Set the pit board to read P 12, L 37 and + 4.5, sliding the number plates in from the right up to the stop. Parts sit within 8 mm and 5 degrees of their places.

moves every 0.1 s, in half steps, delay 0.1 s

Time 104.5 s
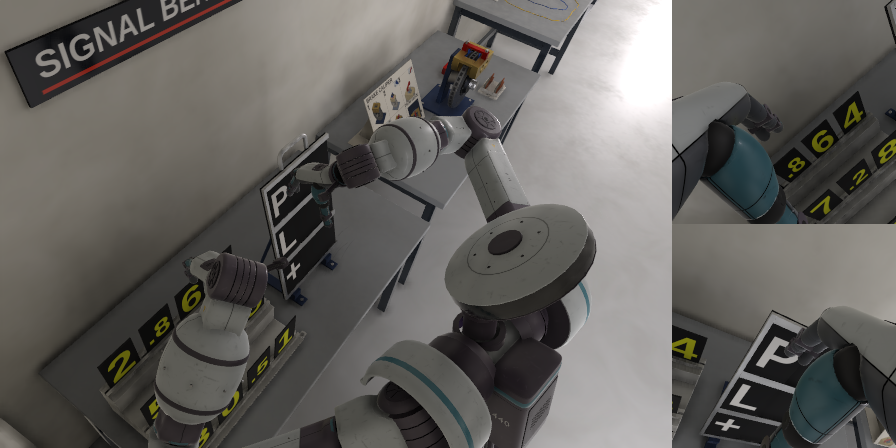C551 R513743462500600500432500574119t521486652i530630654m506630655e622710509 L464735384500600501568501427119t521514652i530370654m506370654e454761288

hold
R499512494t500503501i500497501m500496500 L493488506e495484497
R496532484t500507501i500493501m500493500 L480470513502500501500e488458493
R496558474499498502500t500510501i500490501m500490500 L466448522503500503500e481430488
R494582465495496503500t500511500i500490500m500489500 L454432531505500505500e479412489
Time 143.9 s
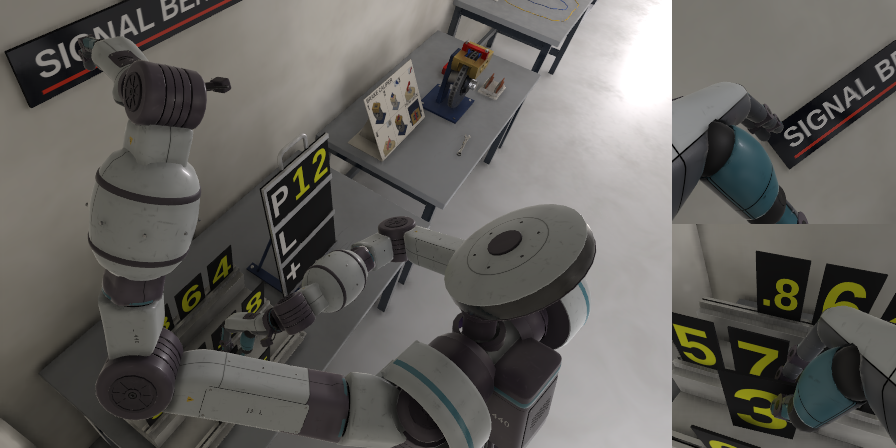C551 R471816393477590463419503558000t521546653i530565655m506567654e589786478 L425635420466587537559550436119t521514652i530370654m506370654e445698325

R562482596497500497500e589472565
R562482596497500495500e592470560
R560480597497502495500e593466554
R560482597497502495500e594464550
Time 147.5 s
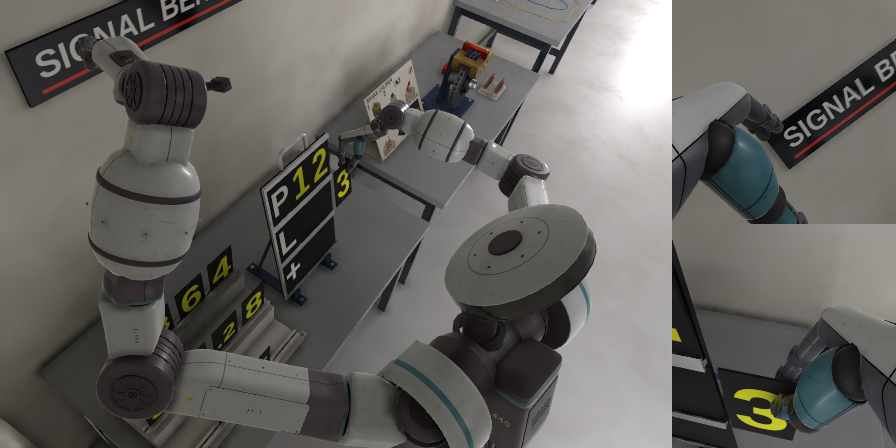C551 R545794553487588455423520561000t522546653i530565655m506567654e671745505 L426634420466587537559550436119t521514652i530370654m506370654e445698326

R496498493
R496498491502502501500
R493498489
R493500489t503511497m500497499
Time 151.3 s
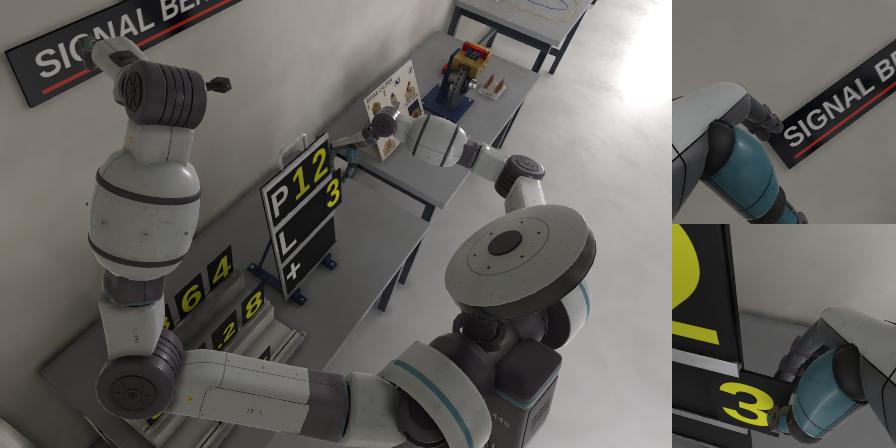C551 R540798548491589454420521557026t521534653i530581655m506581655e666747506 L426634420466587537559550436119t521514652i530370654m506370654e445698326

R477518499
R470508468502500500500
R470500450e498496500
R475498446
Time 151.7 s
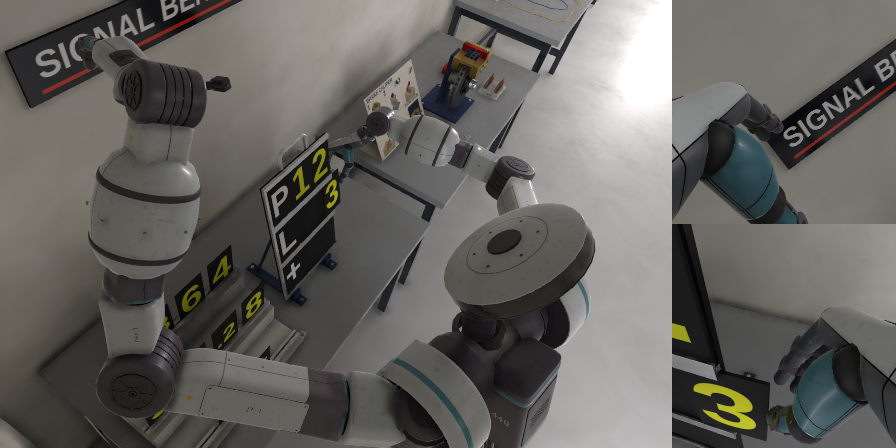C551 R535802546492588454419522555026t521534653i530581655m506581655e662748506 L425634420466587536559550436119t521514652i530370654m506370654e445698326

R479496454
R483502463
R485500471
R490498484
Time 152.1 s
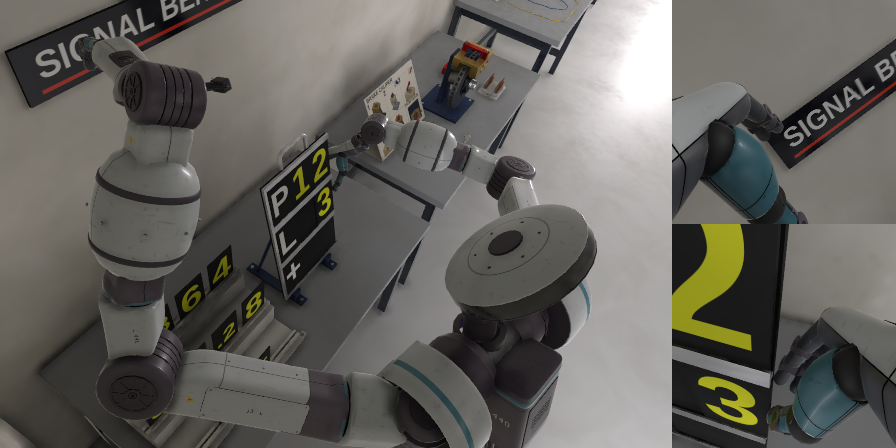C551 R531801537492589454419521555026t521534653i530581655m506581655e663748506 L426634420466587537559550436119t521514652i530370654m506370654e445698326

hold
hold
hold
R515502519
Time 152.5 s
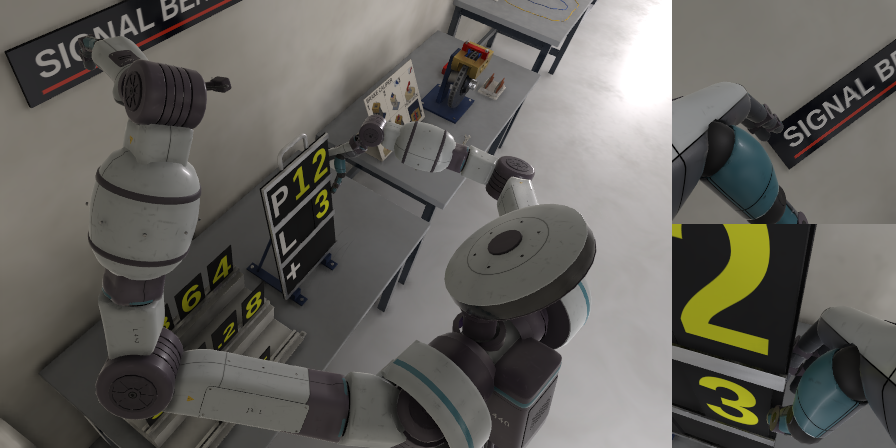C551 R530801536492589454419521555027t521534653i530581655m506581655e662748506 L426634420466587537559550436119t521514652i530370654m506370654e445698326

R533502535
R563496530
R582490507500500502500e575480486
R587482469e596472479
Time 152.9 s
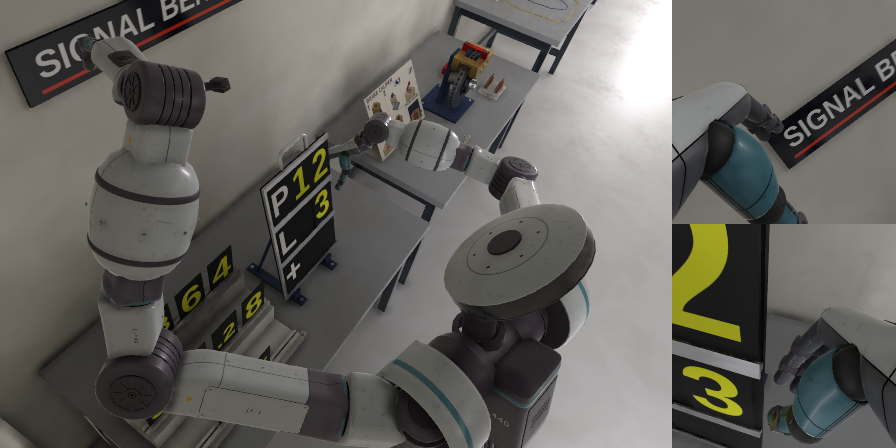C551 R539801541492589454419521555027t521534653i530581655m506581655e671747504 L425635420466587536559550436119t521514652i530370654m506370654e445698326

R574482431501500504500e597472475
R545484403503500503500
R517488391501500504500
R490490387501498504500
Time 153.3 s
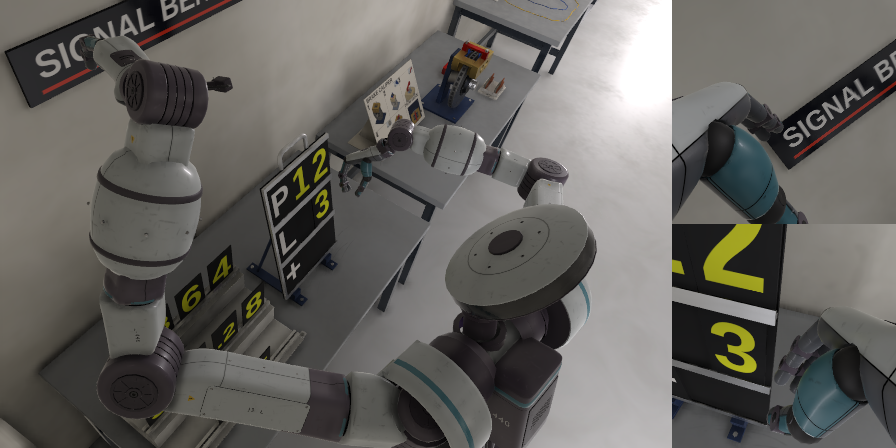C551 R552797526490589457419518556027t521534653i530581655m506581655e688742499 L426634420466587537559550436119t521514652i530370654m506370654e445698326

R472496391501498504500
R459498395501500504500
R449500397501500504500e473512508
R444500400501500504500e462514513
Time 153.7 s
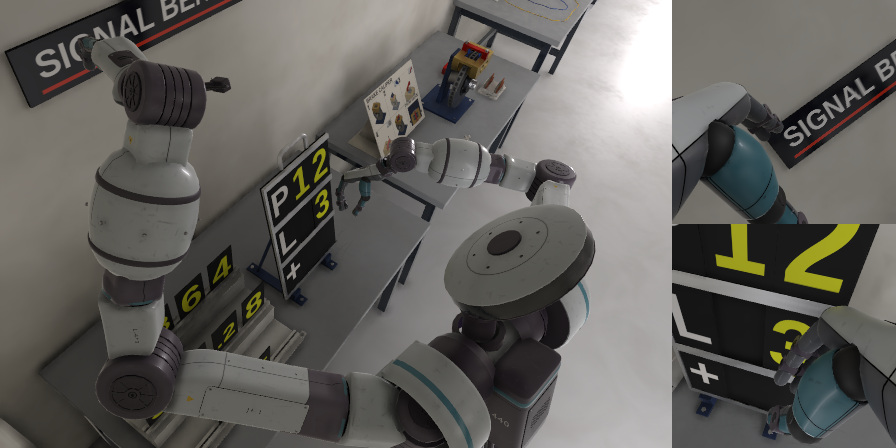C551 R545796503487590458418514556027t521534653i530581655m506581655e687743500 L425634420466587536559550436119t521514652i530370654m506370654e445698326

R440500403501498504500
R438504404501498504500
R436502404503500503500
R435502407503500503500
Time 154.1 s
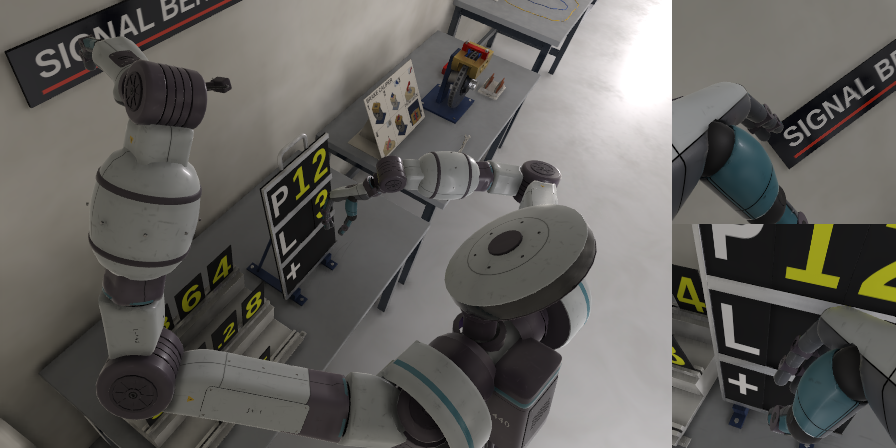C551 R532797483485590459418511556027t521534653i530581655m506581655e676749503 L426634420466587536559550436119t521514652i530370654m506370654e445698326

R435504407503500505500e422534510
R433504407e416534510
R431502409503500505500e409538505
R429506410e402542501
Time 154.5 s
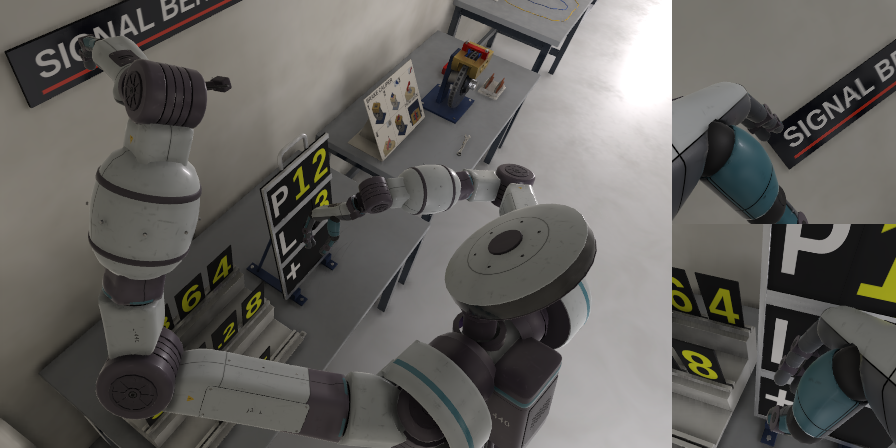C551 R518797464482590461418508556027t521534653i530581655m506581655e658757504 L426634420466587536559550436119t521514652i530370654m506370654e445698326

R428504412503500503500e398542495
R426504415503500503500e393540490
R424508415503500503500e392540485
R421508418503500503500e391538481
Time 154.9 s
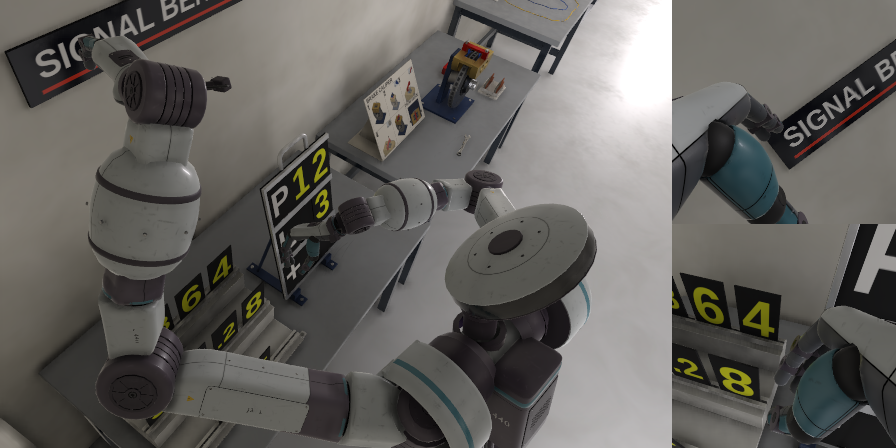C551 R503798447480591463418505556027t521534653i530581655m506581655e635765503 L426634420466587536559550436119t521514652i530370654m506370654e445698326

R420506420503500505500e389532475
R418508423e390530469
R416508423503500503500e390528462
R416510423e393524457
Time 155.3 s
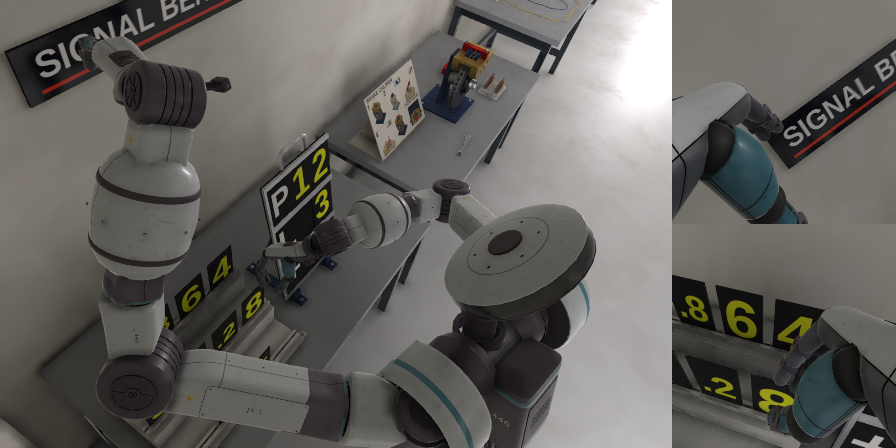C551 R486800430478591464417502556027t521534653i530581655m506581655e612771496 L426634420466587536559550436119t521514652i530370654m506370654e445698326

R418510423501500504500e397522455
R418510425e400518450
R418512425e403516445
R416512423502500501500e406512440
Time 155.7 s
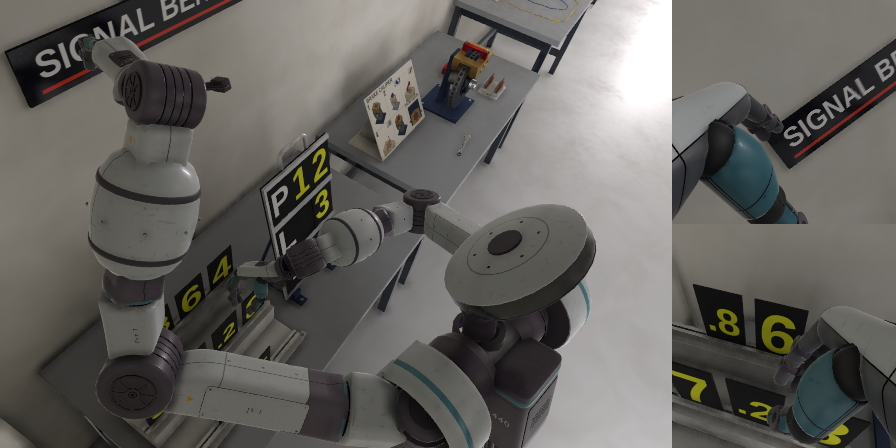C551 R468802414477591464417501556027t521534653i530581655m506581655e591775486 L425634420466587536559550436119t521514652i530370654m506370654e445698326

R418516423e409512437
R423518426e417512437
R431520432e428510441
R448516446e448508453
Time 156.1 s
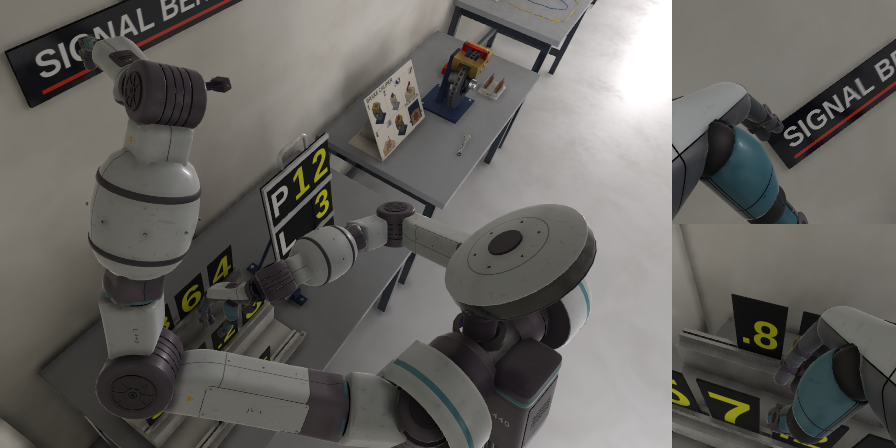C551 R451806399477591465417501556027t521534653i530581655m506581655e573777473 L425635420466587536559550436119t521514652i530370654m506370654e445698326

R465512463e467506467
R484506483e486504483
Re499502496
hold
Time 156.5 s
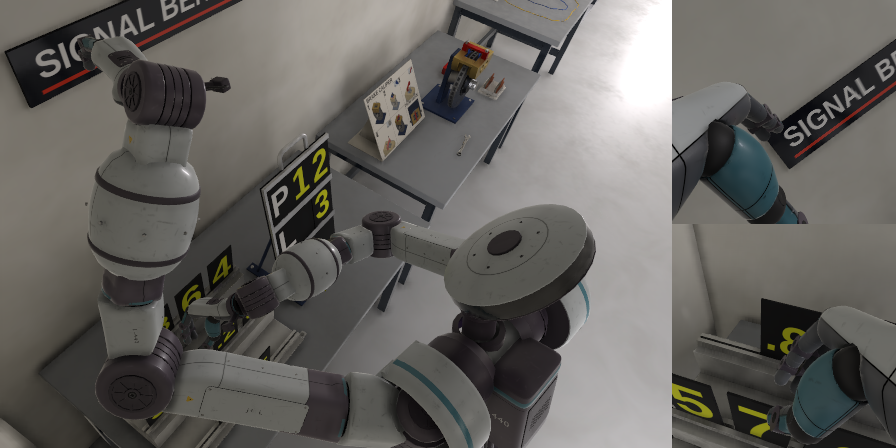C551 R445807392477591465417501556027t521534653i530581655m506581655e568777468 L425634420466587537559550436119t521514652i530370654m506370654e445698326

hold
R500520500
R498542499500502502500t500502500i499497500m500498500
R500558500t500506500i499493500m500495500e513526493
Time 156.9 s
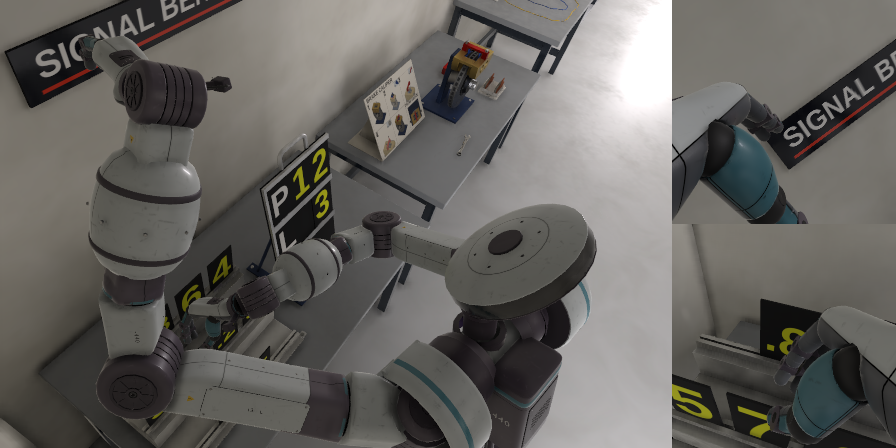C551 R445810392477591465417500556026t521534653i530581655m506581655e569780468 L426634420466587537559550436119t521514652i530370654m506370654e445698326

R500560500m500495500e513524493
R500552502t500505500i500493499m500495500
R500542500t500504500i500493499m500495500
R500522500t500504500i500494500m500495500
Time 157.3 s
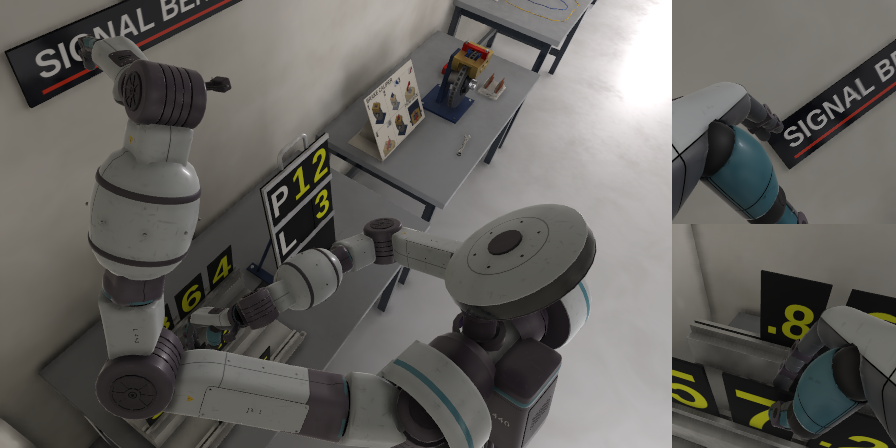C551 R445821392476591465418500557013t521541653i529573655m506575655e571785466 L426634420466587536559550436119t521514652i530370654m506370654e445698326

Rt500504500i500495500m500495500
R500500500t500505500i500495500m500495500
Rt500505500m500495500
Rt500501500i500499500m500499500
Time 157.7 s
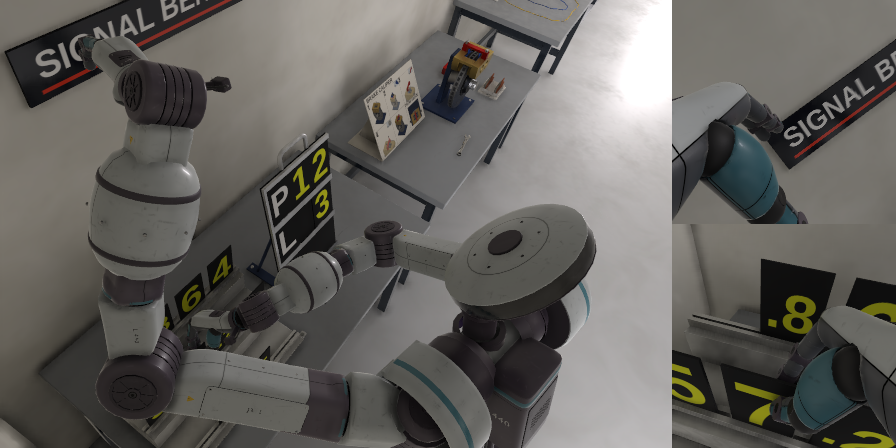C551 R445823392476591466418500557003t522545654i529567655m506569655e571785466 L426634420466587537559550436119t521514652i530370654m506370654e445698326

Rt500504498i500496498m500500499
R500502500t501509497i500493497m500499498
R500498500t501512496i500492497m500497498
R500478500
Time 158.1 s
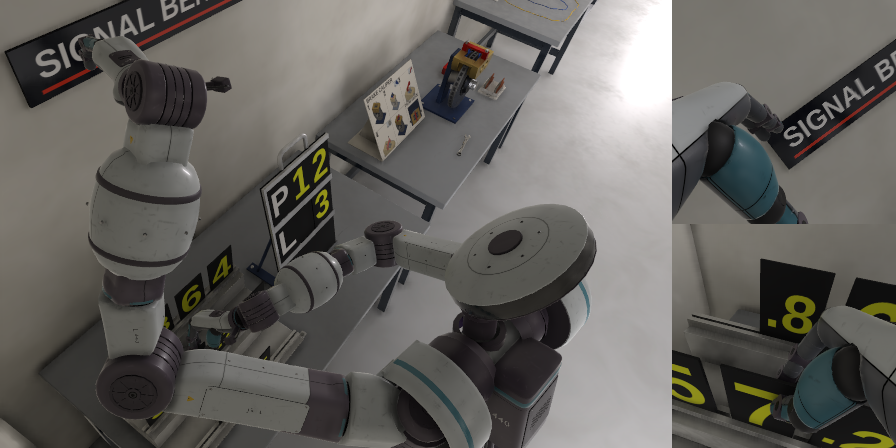C551 R445823392476591466418500557000t522546653i530566655m506568654e571785466 L426634420466587537559550436119t521514652i530370654m506370654e445698326

R500456500i500492497e490478511
R500448500e488472511
R500454500e490476509
R500472500i499492497
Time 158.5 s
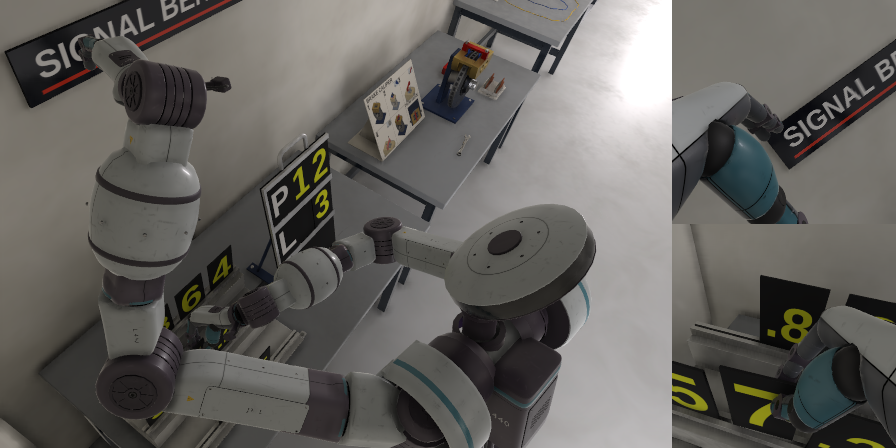C551 R445815392475591466418499557000t522547653i530566655m506567654e570781468 L426634420466587537559550436119t521514652i530370654m506370654e445698325

hold
R500500500
hold
R504498499
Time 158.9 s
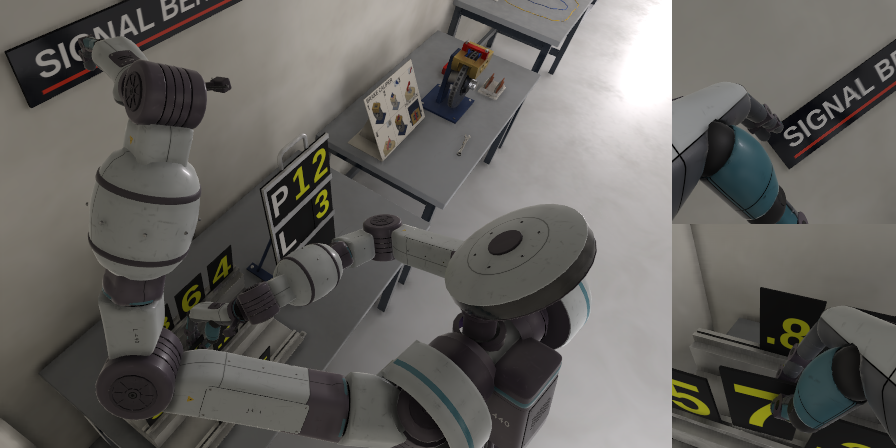C551 R445813392476591466418500557000t521547653i530566654m506567654e569780468 L425634420466587537559550436119t521514652i530370654m506370654e445698325

R519488495
R539478493
R564468510e535494535
R582466532500500498500e556490553
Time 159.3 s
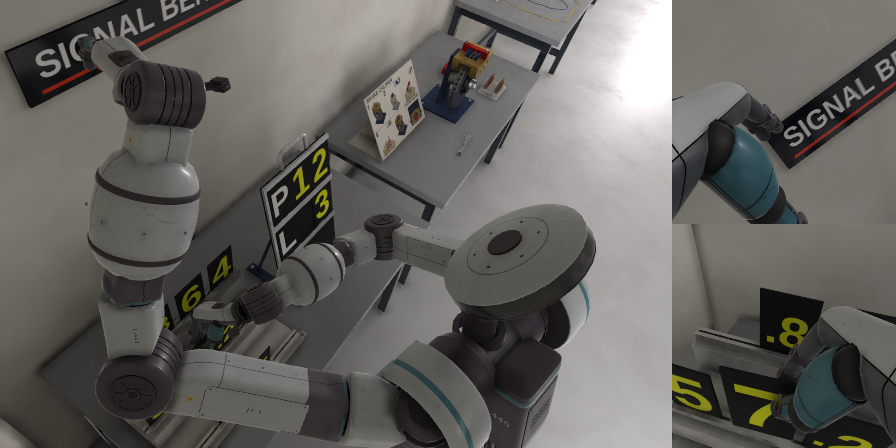C551 R450810391475591466418499557000t521547653i530566654m506567654e573780471 L425634420466587537559550436119t521514652i530370654m506370654e445698326

R586468558497500497500e572488563
R581476573e581488565
R575482583497500497500e587484564
R571486584497500497500e590482561
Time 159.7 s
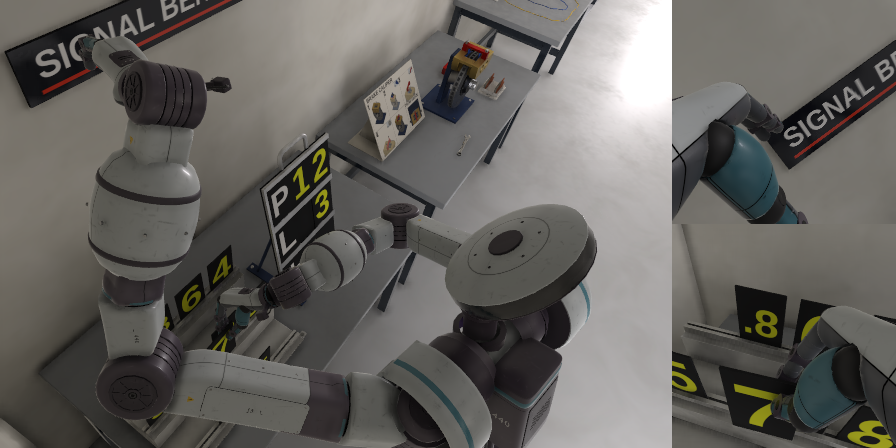C551 R469804405476590465418501558000t521547653i530566654m506567654e590778484 L426634420466587537559550436119t521514652i530370654m506370654e445698326

R568486587497500495500e593478556
R568490589497500495500e596476551
R569488591497500495500e600474548
R569490591e601472544
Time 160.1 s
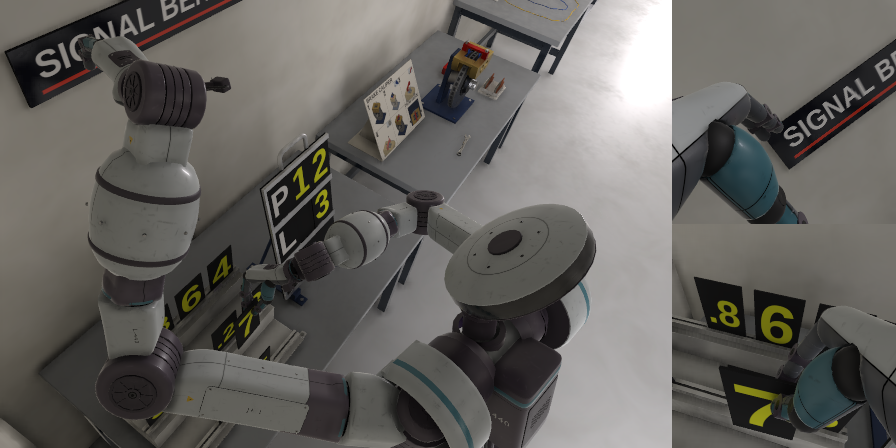C551 R482801421478590463419503558000t521547653i530566654m506567654e610773495 L425634420466587537559550437119t521514652i530370654m506370654e445698325

R566490589497500497500e599470538
R564488590497500495500e600466534
R566490589497502495500e601464527
R566490589497502495500e602464523
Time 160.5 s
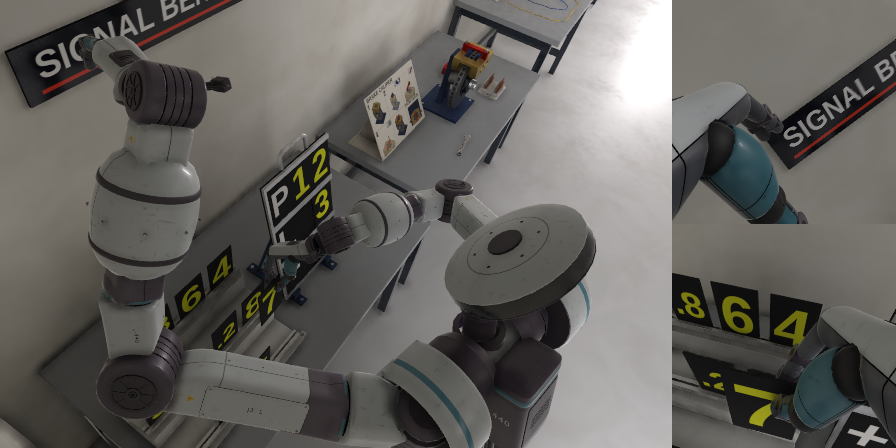C551 R496799439480590462419507558000t521547653i530566654m506567654e631767502 L426634420466587537559550436119t521514652i530370654m506370654e445698325

R566490589e601464517
R565490592497500495500e598462514
R563488592495502495500e594460508
R563490592e592460505
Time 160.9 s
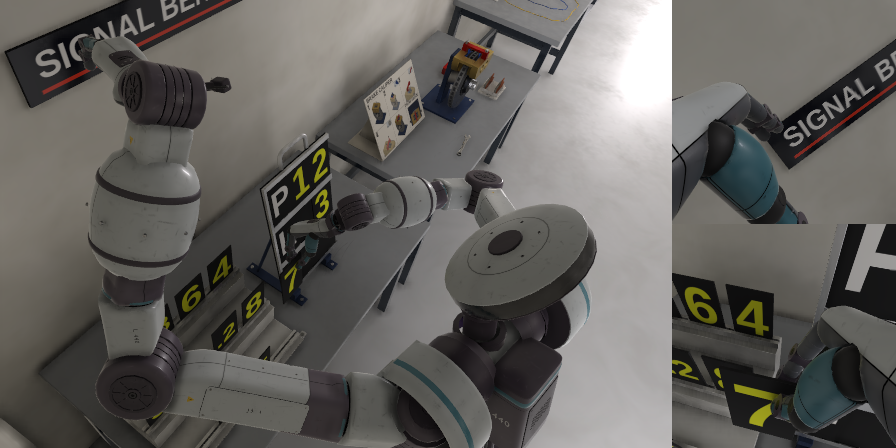C551 R510797458482590460420510559000t521547653i530566654m506567654e651759505 L426634420466587537559550436119t521514652i530370654m506370654e445698325

R563490592497502497500e588462500
R563492592497502495500e582462497
R561488592
R563492592497500497500
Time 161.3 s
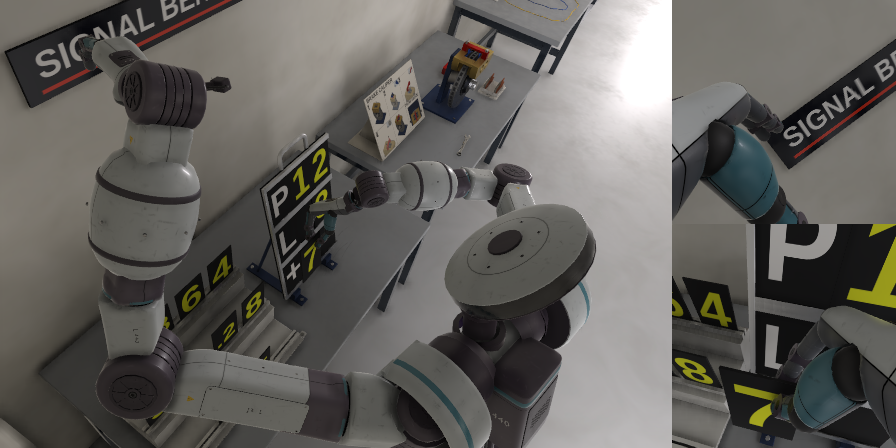C551 R524795477484589458421514559000t521547653i530566654m506567654e669751504 L426634420466587537559550437119t521514652i530370654m506370654e445698325

R561490594497500497500
R561490594497500497500
R559494595497502497500
R556494596e545472489
